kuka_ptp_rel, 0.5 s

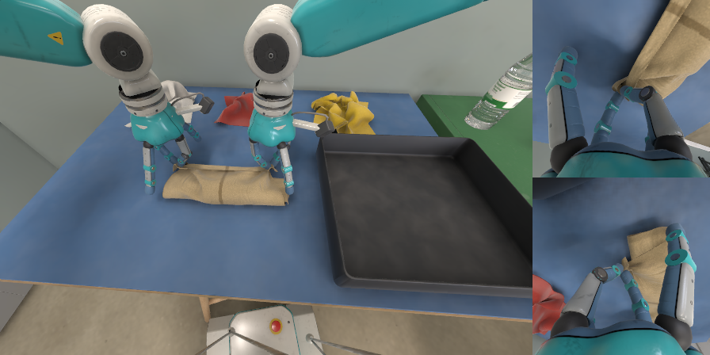R joints 68 21 -90 77 74 -67 -34, 429 -63 35, -1 1 -100, -30 96 1, 0, tips 0 -5 124, 76 0 122, 0 7 125, -76 0 122. L joints 66 29 -89 77 -105 65 -56, 463 129 35, 0 0 -100, -50 -86 0, 0, tips 0 7 122, 75 0 122, 0 -4 124, -81 0 120. Torso joints 556. Base. Head -9 52. Camera 151 -11 343, 61 -9 -79, -15 -99 0

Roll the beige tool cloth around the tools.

R: PTP_REL {A1 -1.32, A2 -1.14, A3 -0.78, A4 -1.96, A5 -0.99, A6 1.35, A7 -1.88}
L: PTP_REL {A1 -1.23, A2 -0.96, A3 -0.77, A4 -1.39, A5 -1.08, A6 -1.53, A7 -1.28}
